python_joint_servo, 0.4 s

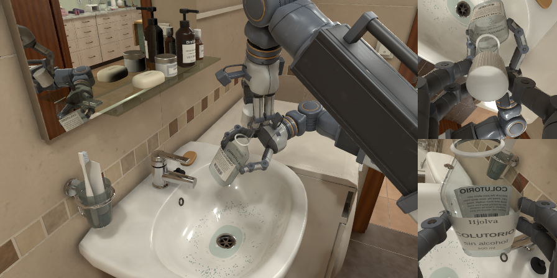R joints 24 93 43 76 -78 -20, 615 -165 1030, 58 78 -23, 78 -45 43, 63, tips 0 -44 145, 12 37 146, -12 36 146. L joints -24 122 195 15 -104 160, 565 -127 1164, 16 -35 -92, 61 -70 37, 26, tips 0 24 144, 12 -22 146, -12 -17 146. Torso joints 552. Camera 401 440 1420, 37 -80 -48, -90 -43 0
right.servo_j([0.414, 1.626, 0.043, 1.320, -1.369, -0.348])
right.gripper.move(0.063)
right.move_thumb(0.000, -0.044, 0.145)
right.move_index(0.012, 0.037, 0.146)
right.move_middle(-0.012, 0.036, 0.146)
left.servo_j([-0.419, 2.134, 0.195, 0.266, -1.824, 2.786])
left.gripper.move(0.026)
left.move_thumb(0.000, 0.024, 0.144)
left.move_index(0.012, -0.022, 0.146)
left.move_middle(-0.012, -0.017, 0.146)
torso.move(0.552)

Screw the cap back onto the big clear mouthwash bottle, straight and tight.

right.servo_j([0.414, 1.625, 0.043, 1.321, -1.369, -0.349])
right.gripper.move(0.049)
right.move_thumb(0.000, -0.012, 0.138)
right.move_index(0.012, 0.013, 0.141)
right.move_middle(-0.012, 0.012, 0.140)
left.servo_j([-0.424, 2.115, 0.190, 0.259, -1.801, 2.784])
left.gripper.move(0.011)
left.move_thumb(0.000, -0.007, 0.130)
left.move_index(0.012, 0.007, 0.132)
left.move_middle(-0.012, 0.002, 0.138)
